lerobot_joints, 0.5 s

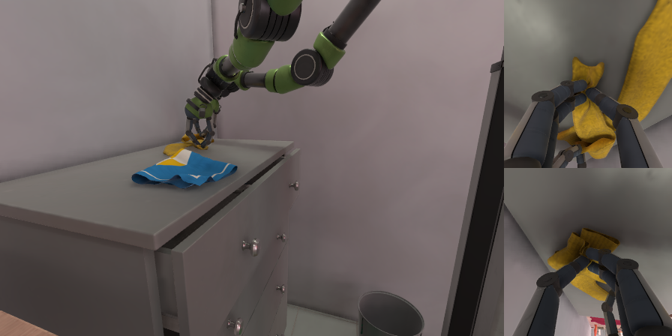R joints 11 35 60 35 -57 156, 748 -252 220, 8 34 -94, -98 -15 -14, 0, tips 0 -7 147, 12 5 147, -12 5 147. L joints -38 50 32 -42 -72 -89, 667 -142 199, 9 -5 -99, 75 66 3, 0, tips 0 6 147, 12 -10 146, -12 -9 147. Torso joints 741. Base. Camera 90 542 328, 47 -85 -24, -88 -48 -2
{"right_j1.pos": 11.3, "right_j2.pos": 35.0, "right_j3.pos": 60.2, "right_j4.pos": 35.5, "right_j5.pos": -56.9, "right_j6.pos": 156.0, "right_grip.pos": 0, "right_thumb_x.pos": 0.0, "right_thumb_y.pos": -6.6, "right_thumb_z.pos": 146.6, "right_index_x.pos": 11.5, "right_index_y.pos": 5.5, "right_index_z.pos": 146.8, "right_middle_x.pos": -11.5, "right_middle_y.pos": 5.5, "right_middle_z.pos": 147.0, "left_j1.pos": -37.8, "left_j2.pos": 50.4, "left_j3.pos": 31.9, "left_j4.pos": -42.2, "left_j5.pos": -72.5, "left_j6.pos": -89.2, "left_grip.pos": 0, "left_thumb_x.pos": 0.0, "left_thumb_y.pos": 5.6, "left_thumb_z.pos": 146.7, "left_index_x.pos": 11.5, "left_index_y.pos": -9.9, "left_index_z.pos": 145.9, "left_middle_x.pos": -11.5, "left_middle_y.pos": -8.5, "left_middle_z.pos": 147.4, "t1.pos": 741.1, "forward.pos": 0.0, "left.pos": 0.0, "turn_left.pos": 0.0}

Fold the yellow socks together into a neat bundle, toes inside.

{"right_j1.pos": 11.3, "right_j2.pos": 35.2, "right_j3.pos": 59.9, "right_j4.pos": 35.5, "right_j5.pos": -56.9, "right_j6.pos": 156.0, "right_grip.pos": 0, "right_thumb_x.pos": 0.0, "right_thumb_y.pos": 5.8, "right_thumb_z.pos": 141.0, "right_index_x.pos": 11.5, "right_index_y.pos": -3.0, "right_index_z.pos": 143.1, "right_middle_x.pos": -11.5, "right_middle_y.pos": -2.8, "right_middle_z.pos": 143.1, "left_j1.pos": -37.9, "left_j2.pos": 50.0, "left_j3.pos": 31.9, "left_j4.pos": -42.4, "left_j5.pos": -72.3, "left_j6.pos": -88.9, "left_grip.pos": 0, "left_thumb_x.pos": 0.0, "left_thumb_y.pos": -7.6, "left_thumb_z.pos": 140.2, "left_index_x.pos": 11.5, "left_index_y.pos": -1.8, "left_index_z.pos": 143.4, "left_middle_x.pos": -11.5, "left_middle_y.pos": 4.0, "left_middle_z.pos": 143.4, "t1.pos": 740.7, "forward.pos": 0.0, "left.pos": 0.0, "turn_left.pos": 0.0}
